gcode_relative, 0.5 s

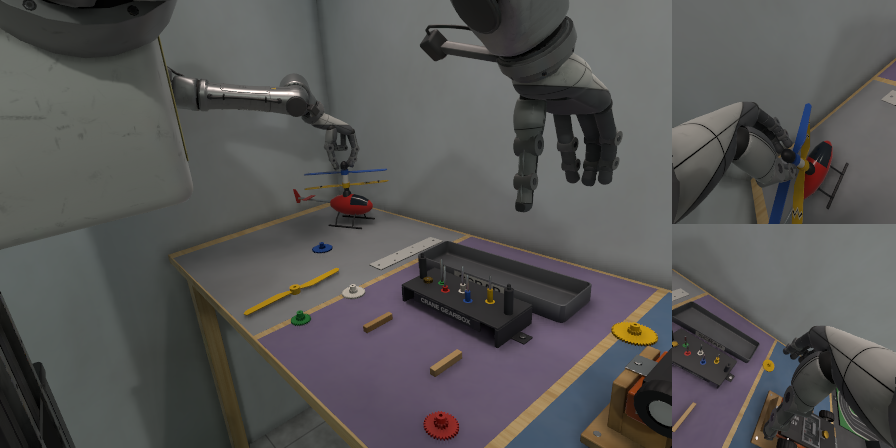R 482 -213 273, 0 0 -100, 100 0 0, 104, tips 9 -10 133, 25 112 135, 7 113 135, -11 113 131. L 676 502 177, 0 1 -100, -100 8 0, 25, tips 15 -30 135, 26 -71 135, 7 -71 135, -11 -43 71. Base. Camera 37 -474 424, 49 80 -34, 83 -55 -12

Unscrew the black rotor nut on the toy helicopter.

T2 G91 G1 X0.1 Y-1.3 Z0.6 A0.3 B-0.2 C-0.6 S16.2
T2 M100 (thumb) 1.3 -5.8 0.0
T2 M100 (index) 0.0 4.9 0.0
T2 M100 (middle) 0.0 5.4 -0.1
